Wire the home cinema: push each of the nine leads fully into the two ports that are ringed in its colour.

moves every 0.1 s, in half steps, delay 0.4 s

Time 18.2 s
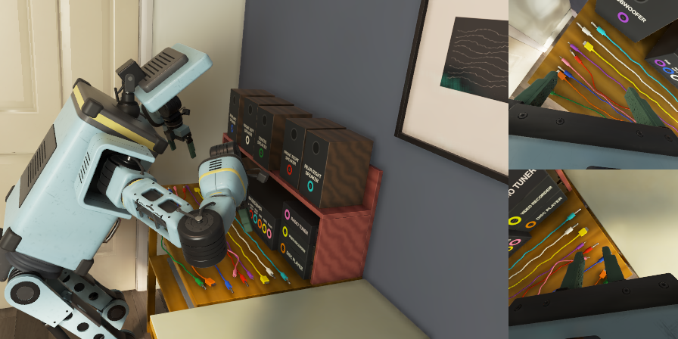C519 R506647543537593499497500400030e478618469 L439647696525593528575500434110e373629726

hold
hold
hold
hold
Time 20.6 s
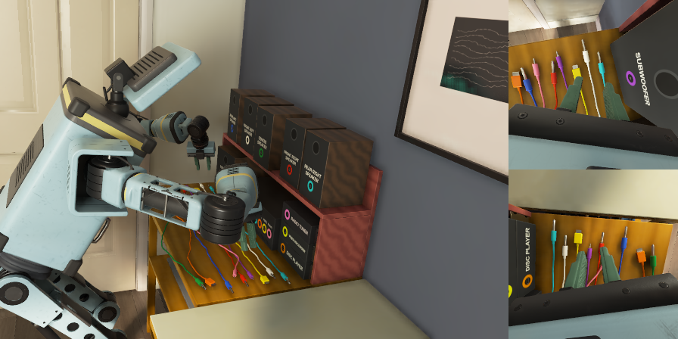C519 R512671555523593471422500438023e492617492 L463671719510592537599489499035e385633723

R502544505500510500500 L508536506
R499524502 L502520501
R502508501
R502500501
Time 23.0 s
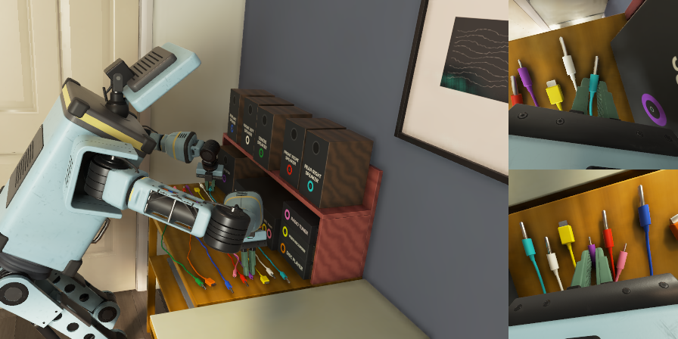C519 R514695560514593466407500462009e495629503 L470696725502593538600501491014e393642718

L500502500500500500494
L500502500500500500494
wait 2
L501480498
L499452493500502500500
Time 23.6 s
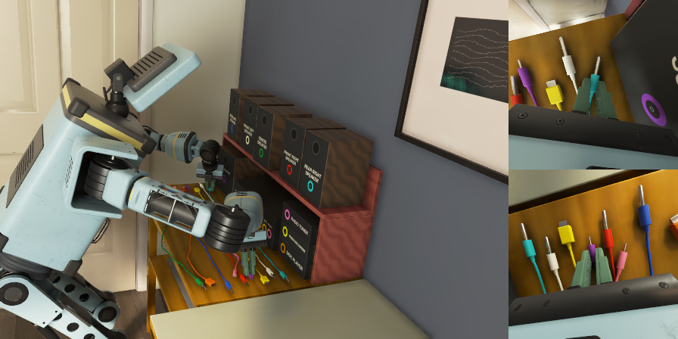C519 R514695560514593466407500462009e495629503 L470696725502593538600501491011e393642718

L497426481500510500500
L495412467500516500500
L492406457500518500500
L491406446500522500500e502464510
L496414433499526502500e512454507
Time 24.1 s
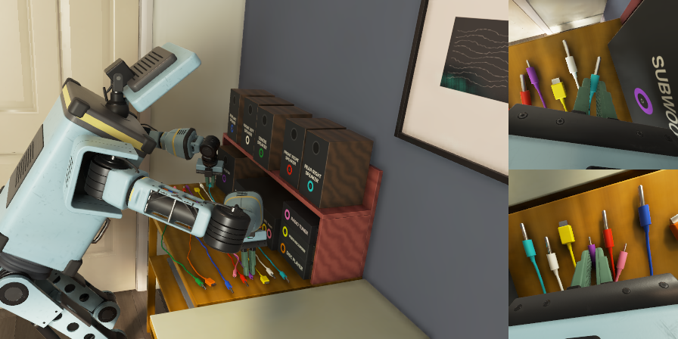C519 R514695560514593466407500462009e495629503 L470687723504593538599501488011e392639719

L503424423499528502500e522442505
L515440410499528502500e536440498
L521458400499528502500e548440490
L531476393498528499500e559442480
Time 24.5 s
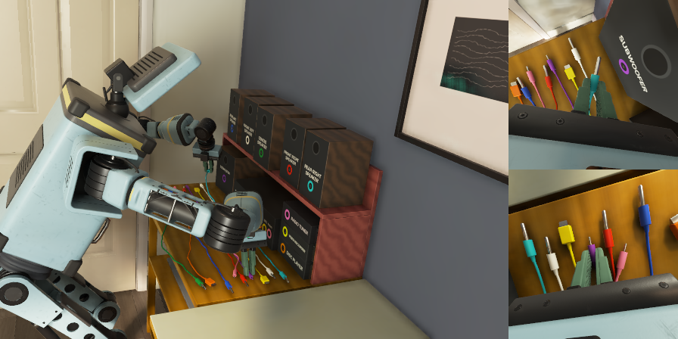C519 R514695560514593466407500462009e495629503 L468669714510592537597500474011e392633721

L535490393498526499500e565458471
L537498394499526502500e571480461
L540502393499526502500e574490454
L539502395498526499500e569478451
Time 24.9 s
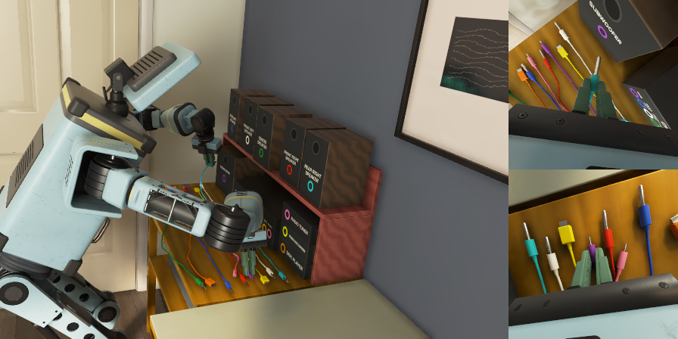C519 R514695560514593466407500462009e495629503 L472657690517593533588501452011e403618719

L539506395498526499500e566480448
L541514396498526499500e564496443
L542526398498526499500e561510439
L543538405500526500500e555518439
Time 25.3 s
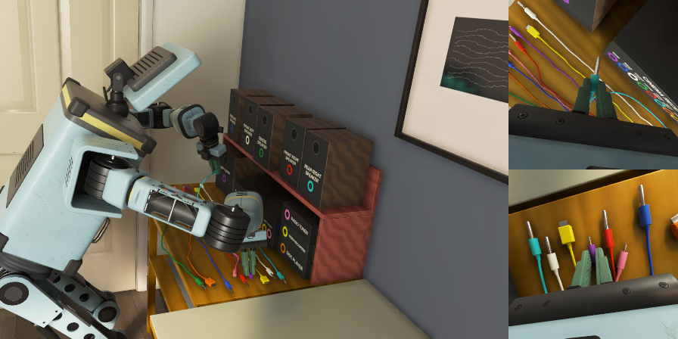C519 R514695560514593466407500462009e495629503 L481657667523593529577501436011e418613710

L545550411500526500500e548528440
L545562417498526499500e541534441
L544572428498526499500
L544576449500524500500
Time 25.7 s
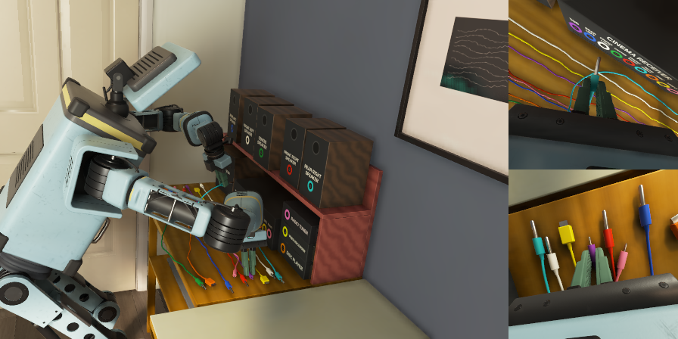C519 R514695560514593466407500462009e495628503 L488660648527593524565501424011e429613700

L541574472500522500500
L537556494499516497500
L535532511499508497500
L521514511
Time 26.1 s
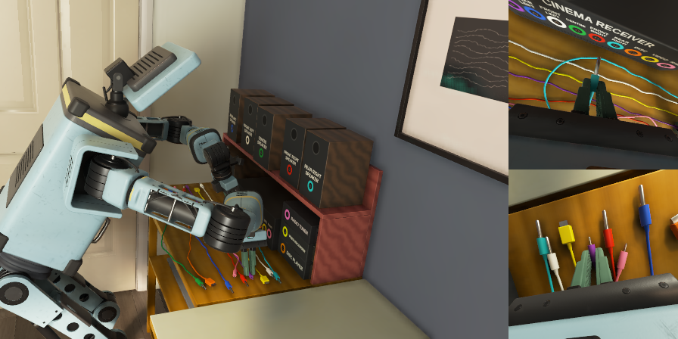C519 R514695560514593466407500462009e495628503 L499676629531593518547501412011e439622684

hold
hold
hold
hold
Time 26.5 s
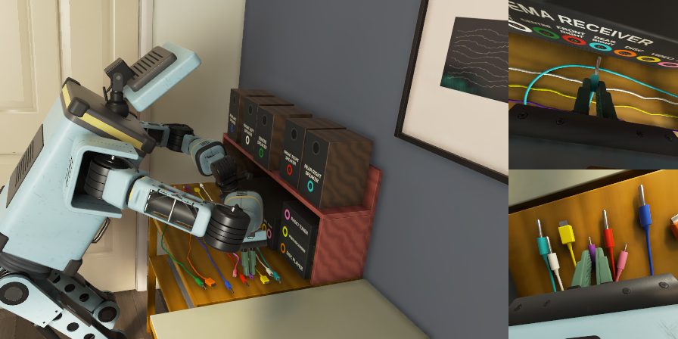C519 R514695560514593466407500462009e495628503 L506685629533593515539501408011e440627682

hold
L507500503
L513500506
L513500506
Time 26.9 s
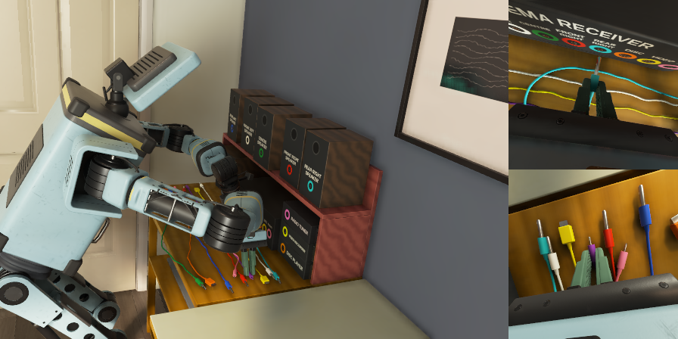C519 R514695560514593466407500462009e495628503 L506685629534593515540501408011e440627682

L511500505
L515500506
L520500509
L522500510
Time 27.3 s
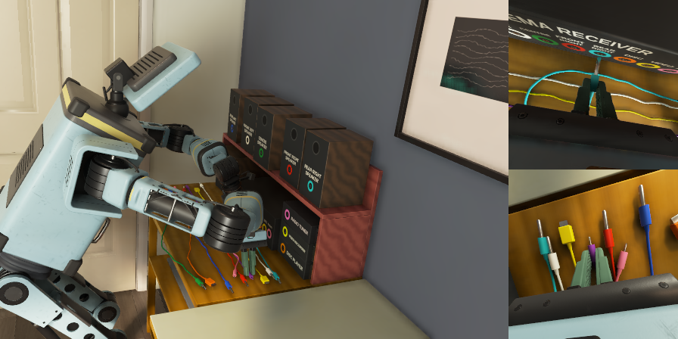C519 R514695560514593466407500462009e495628503 L508685630533593515540501408011e440627682

L522500510
L524500510
L524500510
L524500510
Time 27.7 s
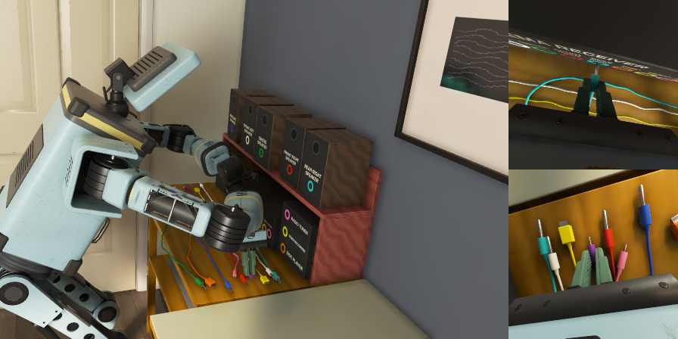C519 R514695560514593466407500462009e495628503 L511685632533593515540501408011e440627681

L522500510
L528500512502500494500
L530500515
L532500516502500490500
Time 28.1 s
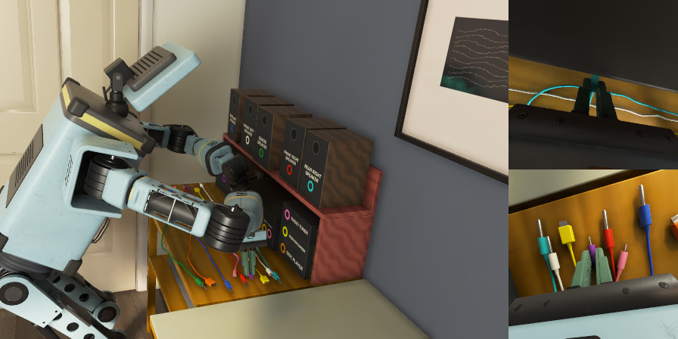C519 R514695560514593466407501462009e495628503 L514685634532594515540501408011e441627679

hold
hold
R504482502500498500500 L514500508501500494500
R502458505500496500500 L499500502501500498511
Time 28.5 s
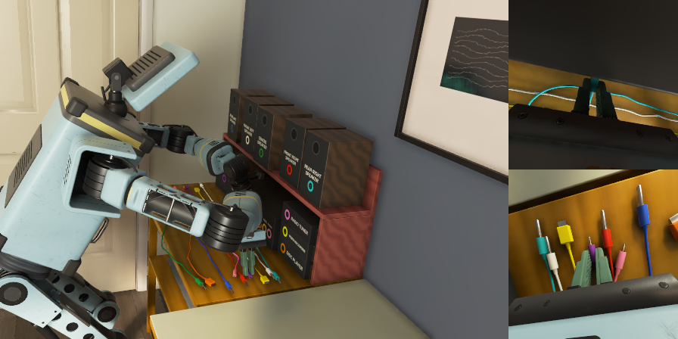C519 R514695560515593466407501462009e495629503 L514685634531594515539502408011e442627678

R499434517501490498500 L496500498500500500500
R493418527502482496500e509458508 L496496500
R488410538502474494500e513436516 L485480500501498498500
R486408546503468493500e511428520 L473464506501494498500
R483414556505466493500e509440530 L457462525500482500500
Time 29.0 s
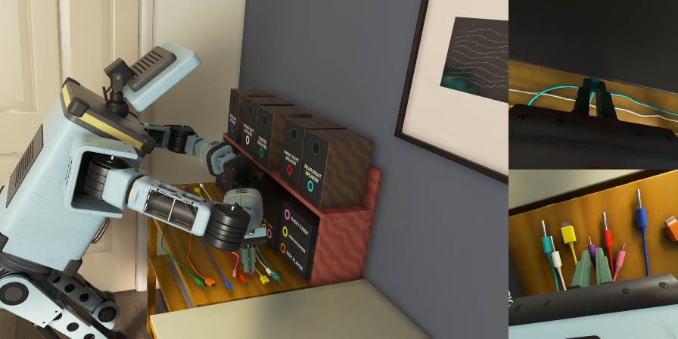C519 R514691560515593466408501461009e495627503 L514685634531594515539502408011e442627679

R480426561505466493500e507448534 L439472550500470500500e473484552
R481442570505466493500e506456542 L435486564500464500500e466490559
R477454577507466494500 L439494572500462500503e462498558
R476470586507466494500 L444500574500462500500e460504552
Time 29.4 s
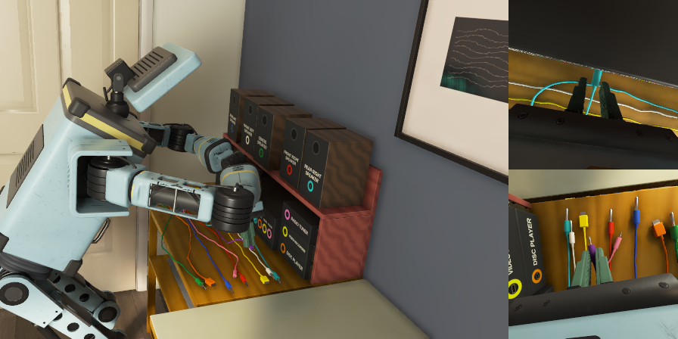C519 R512669569527593473419506442009e498611507 L510679635531594516543502410022e440624684

R473480593507464494500 L448502575502462501500e459502550
R471490598509464495500 L451502579502462501500e458502547
R470498600509466495500 L454504581500462500500e454504546
R469498602508466497500 L456502581500462500500e453502543
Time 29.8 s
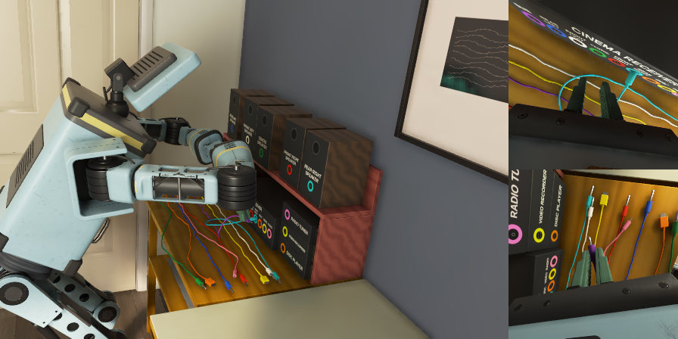C519 R507658583535592484435512425009e499605515 L498676647526594523563501422025e434623693

R468500604508464497500 L458504582500462500500e452500540
R468502604510464498500 L460504583500462500500
R468502604510466498500 L460502583502462501503
R469506602510466498500 L458504582502462501500
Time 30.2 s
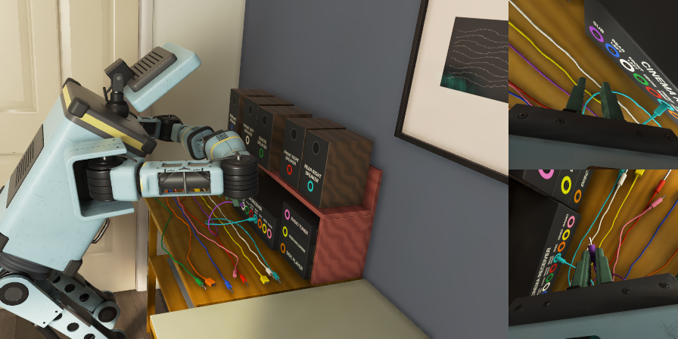C519 R501655604541591499457519412009e500603530 L487677664519593530583501444025e424624704

R470512600512464498500 L458504582500462500500
R471520598511464500500 L457504579501462498500e451494529
R473528597509464499500 L455502579503462499500
R475538594509466499500 L455500579502464501500
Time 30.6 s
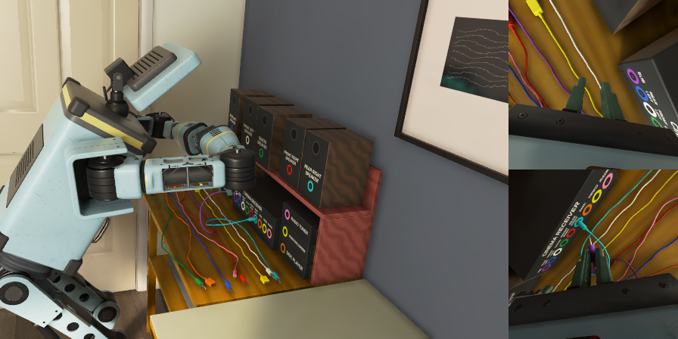C519 R494656627541590516482524405009e498604545 L478677682510593535595501470028e413624713

R478546591510466502500 L453502580500462500500
R480548583510468502500 L454510576500464500500
R484546573508470501500 L457516569502466501500e459496515
R486538557506476502500 L469526546502476501500
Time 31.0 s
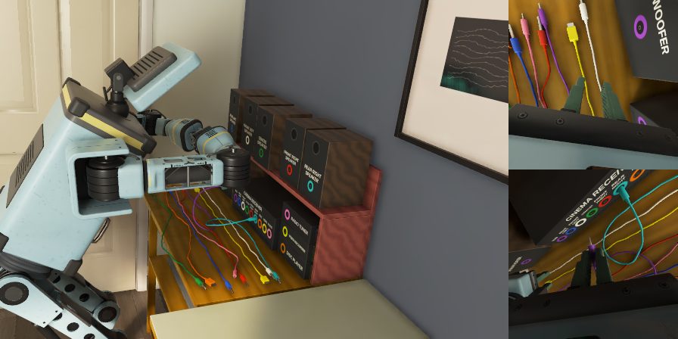C519 R487661652533588534512532406009e494611561 L467678702499593537600501502028e399624720

R491528540506484502500 L486532522500488500500
R498514519 L495524507
R500504504 L499508502
R501500498500500500500
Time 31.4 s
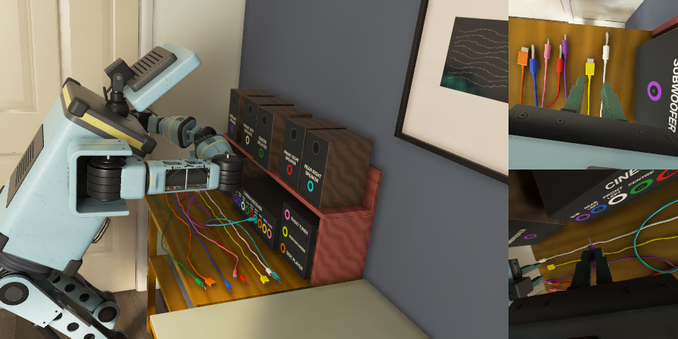C519 R482670668524586545531537412009e490617568 L458680716490593536597501526028e391624723

L500500500
hold
R500502500
hold
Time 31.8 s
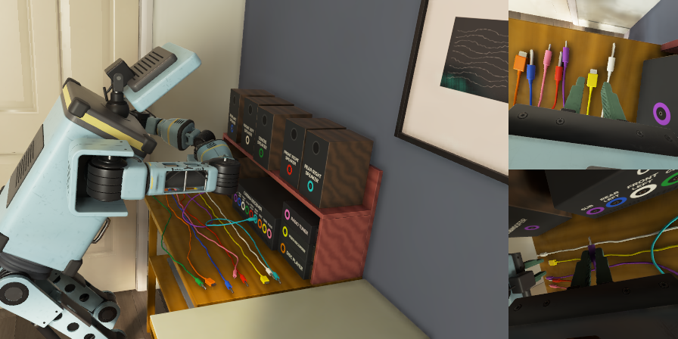C519 R481673673520585548536539416009e488620571 L456685719488593535595501531028e390625723

L500502500
R507514503 L500518500500492500500
R515532506 L501540503500484500500
R522542510 L503546503500486500500
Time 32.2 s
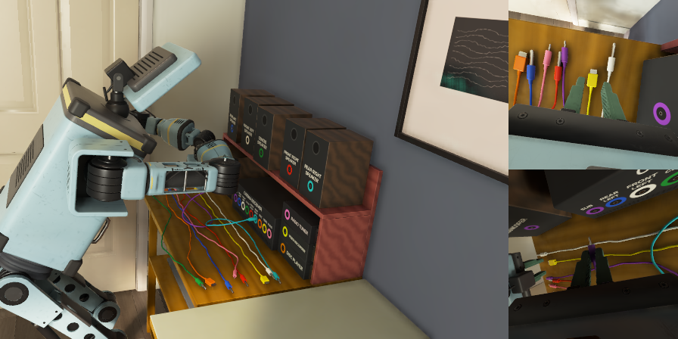C519 R481674673520585548536539416009e488620571 L456685719488593535595501531028e390625723

R528542512 L502540501
R528530512 L500528500
R526516511 L500522500
R517506507 L500512500
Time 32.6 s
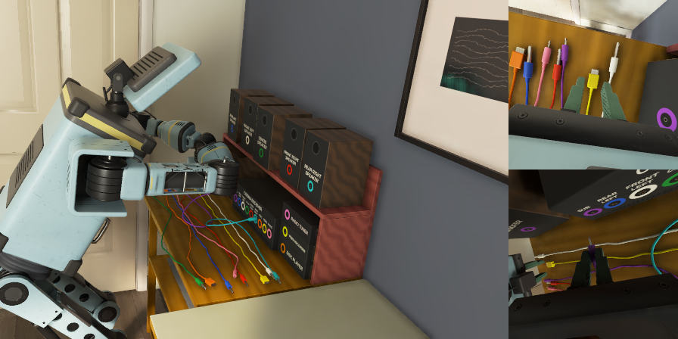C519 R483677674519585548536539416009e488622571 L456689719486593535593501536028e391627723

hold
L500504500
L500504500500500500472
hold
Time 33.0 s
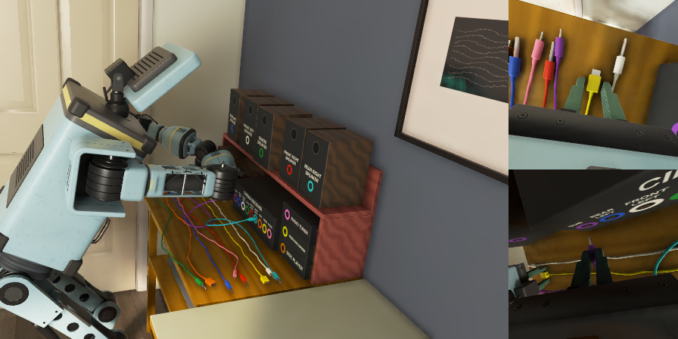C519 R489684676519585548537539416009e486626573 L456696720485593534592501539028e392630722

R502500501
hold
hold
hold
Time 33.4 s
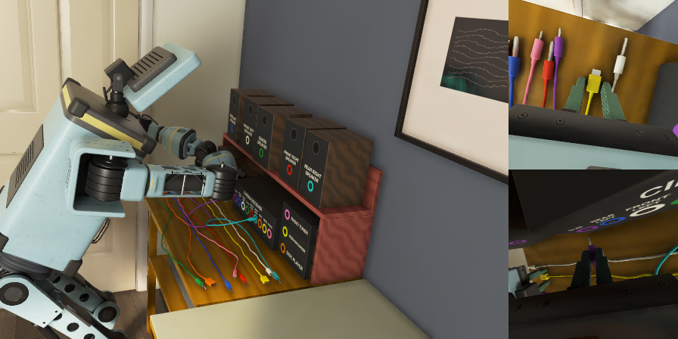C519 R489684676520585548537539416009e486626573 L456696719485593534592501539018e392630722

hold
hold
hold
R502502501
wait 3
R507500505
R512498507
R512498507
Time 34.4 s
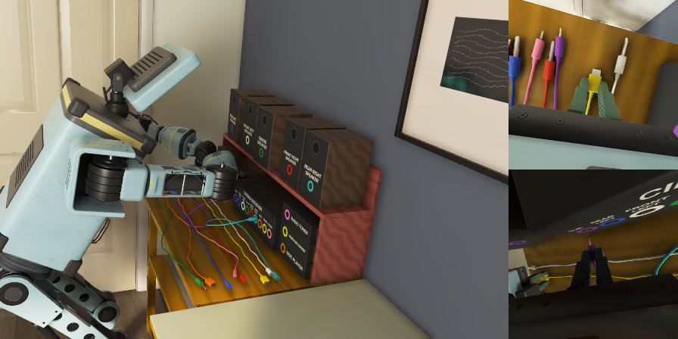C519 R489684676520585548536539416009e486626573 L456696719485593534592501539017e392630722

R510500507
R509500504
R507500503
hold
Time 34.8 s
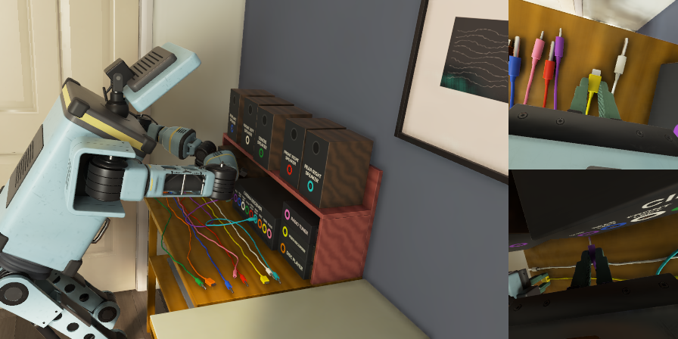C519 R491684677520585548536539416009e485626574 L456696719485593534592501539017e392630722

R506500502
hold
hold
R513500506
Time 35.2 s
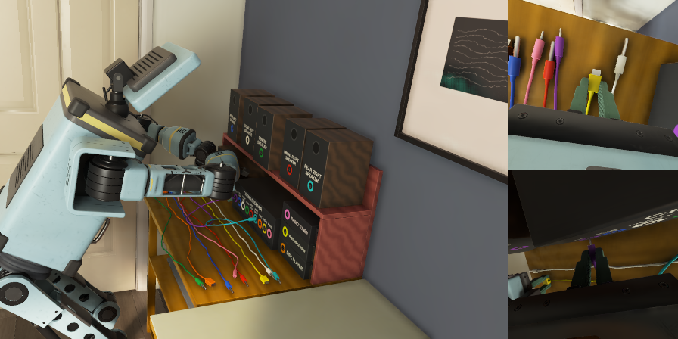C519 R492684678519586548536539416009e485626575 L456696719485593534592501539017e392630722

R522500510
R526500511501500498500
R528500512
R529500513
R532500512502502494500
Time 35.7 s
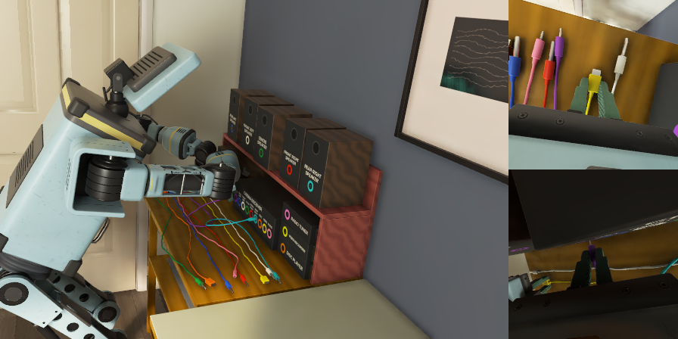C519 R493684678519586548536539415009e485626575 L456696719485593534592501539017e392630722

R533500510
hold
hold
hold
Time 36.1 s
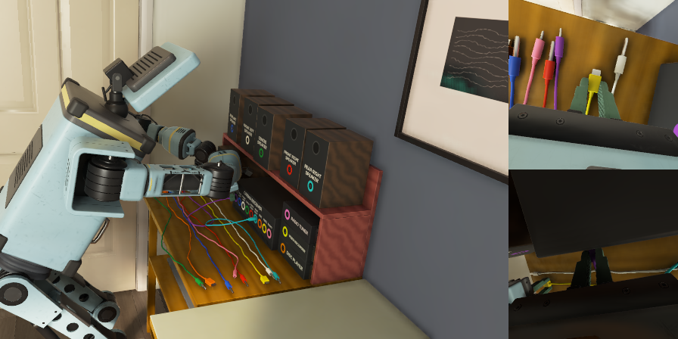C519 R495684679517587547536539415009e483626577 L456696719485593535592500539017e392630722

R513500501502502496500
R500500500500500500511
R498500499
hold
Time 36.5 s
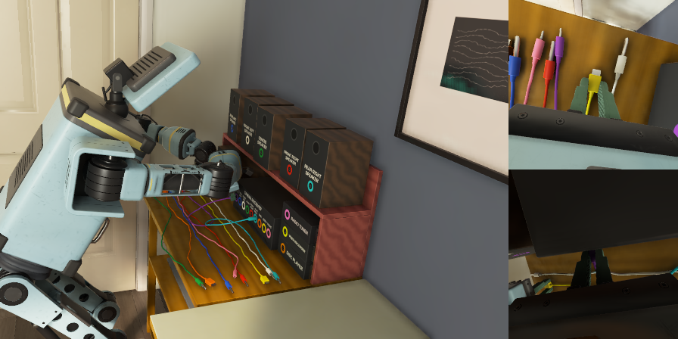C519 R496684680518586547536539415009e483626577 L456696719485593534592501539017e392630722

hold
R498498499 L502500501
R493482491500502500500 L503482499500502500500
R488466477498506499500 L504458495500504500500
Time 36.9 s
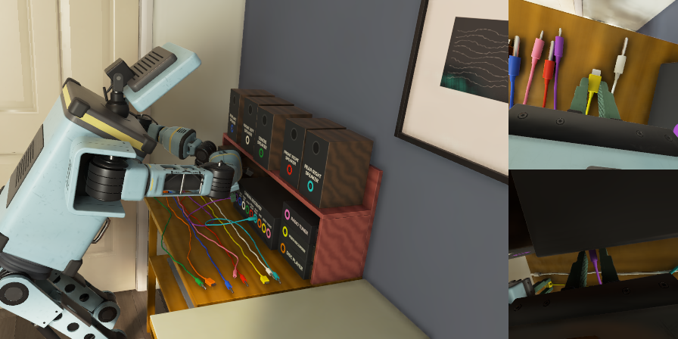C519 R495684680517586547536539415020e483626577 L456696719485593534592501539017e392630722

R488464447496516498500 L508432486500510500500e502468505
R496474418494526498500 L511418474500518500500
R506486400492534499500 L518410464500524500500
R510494396489536500500 L523410456500528500500
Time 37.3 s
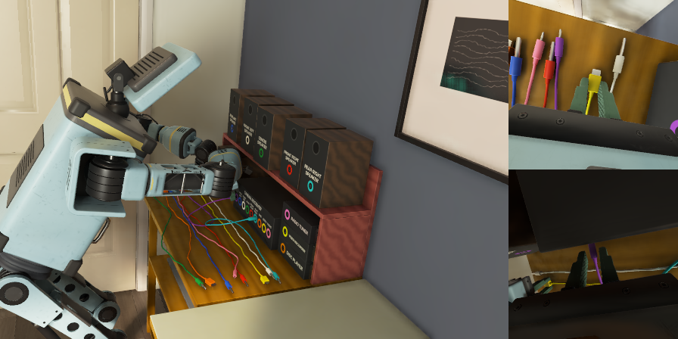C519 R494681678518586547535539415020e484625576 L456693719485593534593501538017e392630722

R515500395489536500500 L527412446500530500500e528454495
R519504395489538500500 L530422437499532502500e537438490
R522508394489538500500 L534438426501534503500e544440484
R524508395489536500500 L538454416500536500500e549448478
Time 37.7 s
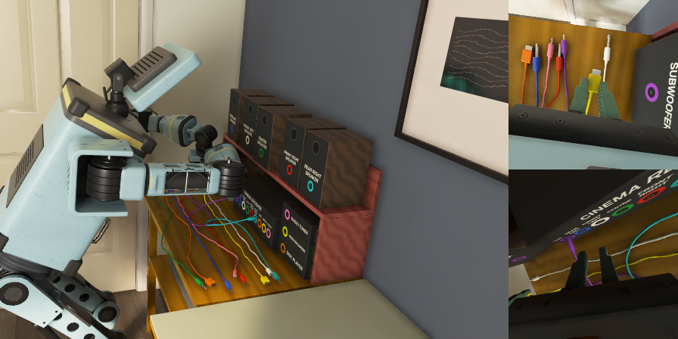C519 R494676657530588536514533407020e493619562 L461673712492593536598500521017e394621722

R527510396488538502500 L541470409500536500500e557462470
R528508399490538502500 L541482405500534500500e562468463
R529510397490536502500e510496441 L543496401500532500500e564474458
R529512397490536502500e508494440 L542500403500530500500e562486453
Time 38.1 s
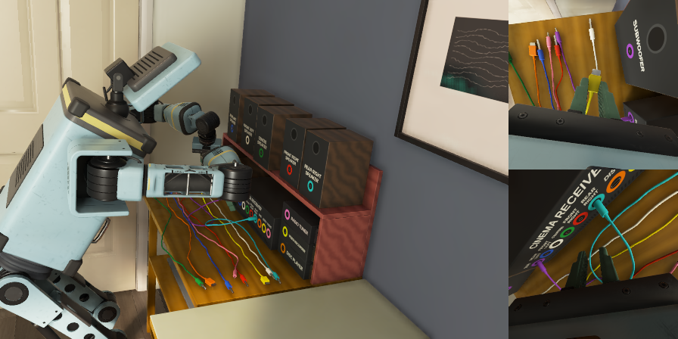C519 R499677635538590520488527404020e498617549 L468658696501593538600501495017e404609719

R530508400490536502500 L542496403498530499500e563492449
R528512399489536504500 L540502402498532499500e559500449
R528510399491538505500 L541500400498532499500e560500441
R528510399491538505503 L541502400500532500500e557498438
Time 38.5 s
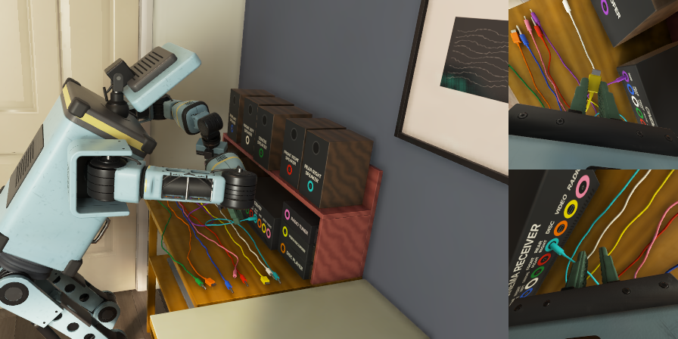C519 R505678615541591505465521409020e500617539 L476656677509592537596501474017e414604712

R527508398492536508500 L545506402500532500500e555500434
R527510398492536508500 L546514404500532500500e551508433
R524508399493536506500 L549524408498532499500e546516433
R523508401493536506500 L551532411498532499500e539516436
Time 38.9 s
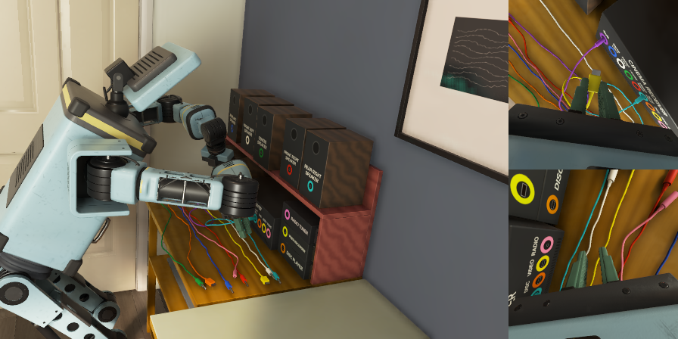C519 R511681593537592488440514421020e500616525 L485656656517593533587501452017e427603701

R522506405492534508500 L551542417500532500500
R520506413495532507500 L553548423501532498500
R513508429498524506500 L552562429498532499500
R511504450498518504500 L554564436498532499500
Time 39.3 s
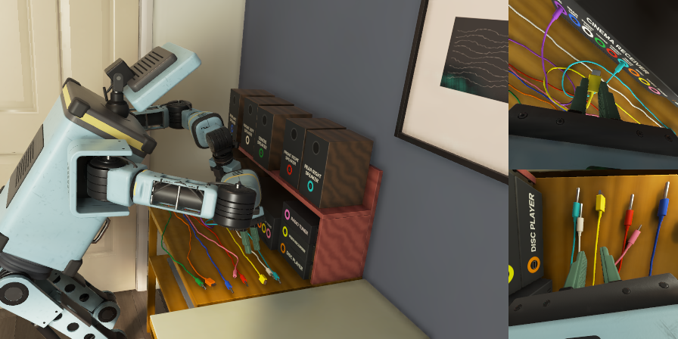C519 R516683570527593474420506440023e498616510 L495660635524593528573501432017e439604686

R505502474497510503500 L549568456501532498500e516536453
L544566478501528498500e509532469
L538550499498518499500
L533526510498510499500
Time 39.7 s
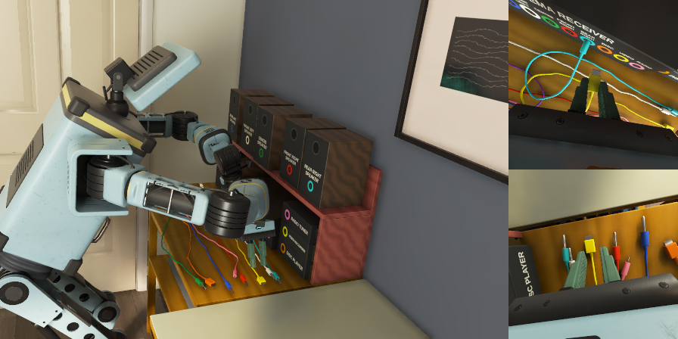C519 R520684552516593467409501459023e494617496 L508673616531593520552501415017e447613668

L519512511
R500500500
hold
hold
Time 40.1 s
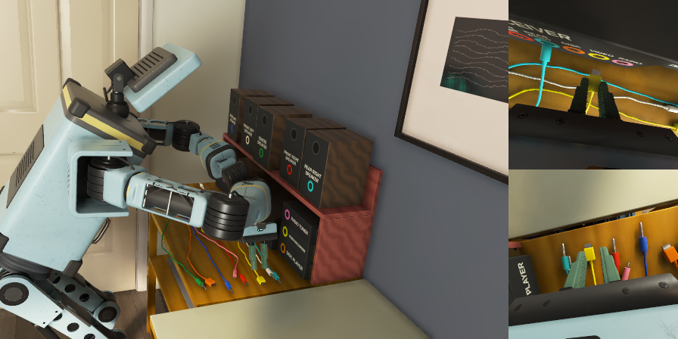C519 R521684551515593465408500460023e494617496 L516683614534593515539501408017e448618663

hold
L506500502
L509500504
L511500505
L511500505
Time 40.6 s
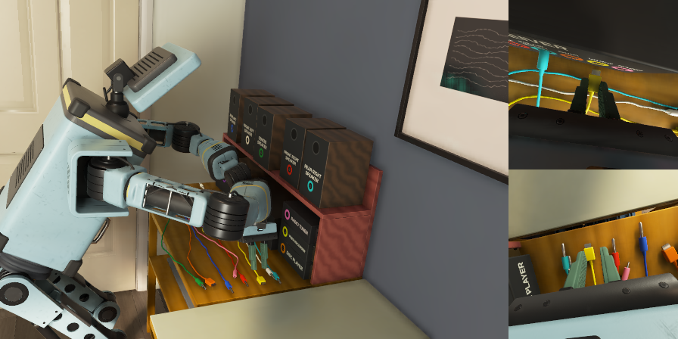C519 R521684551515593465408500460023e494617496 L518684615534593515538501407017e448619663

L515500506
L518500508
L522500510
L526500511
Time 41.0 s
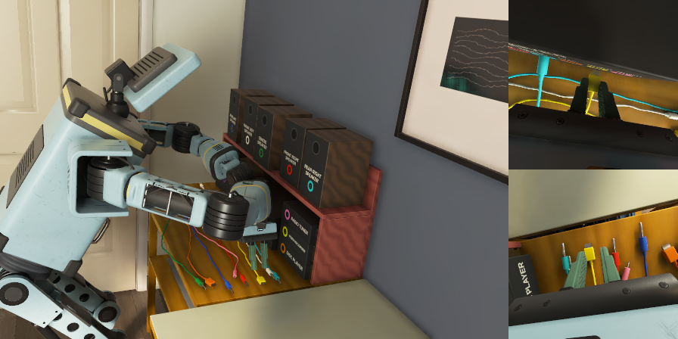C519 R521684551515593465408500460023e494617496 L520684616534593515538501408017e448620662

L525500513502500496500
L530500515
L530500517
L527500518501500492500
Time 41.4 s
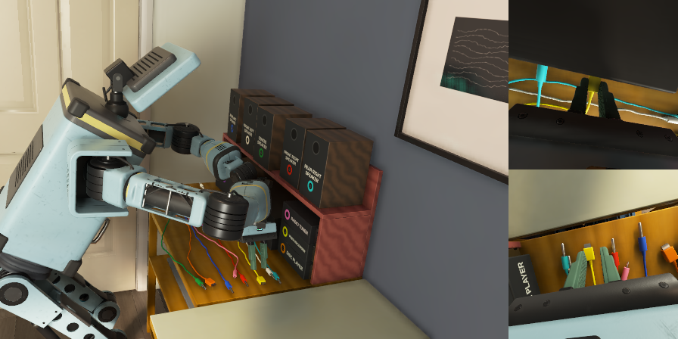C519 R520684551515593465408500460023e494617496 L522684616533593515538501407017e448620661

hold
L525500517503500493500
hold
L523500518
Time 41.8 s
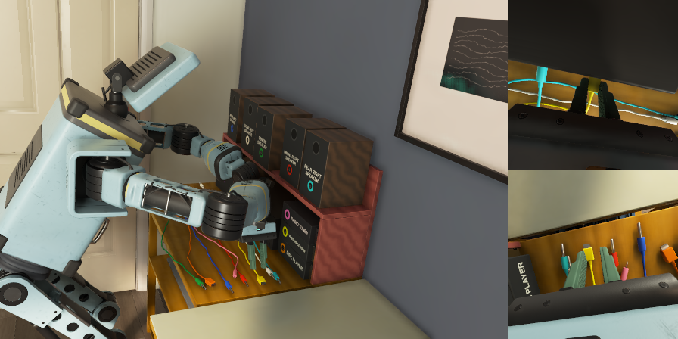C519 R520684551515593465408500460023e494617496 L523684616532594514538501408017e449621659

hold
L521500518
L511500509502500496500
R504502502 L499500502500500500511
R505500504 L498500499
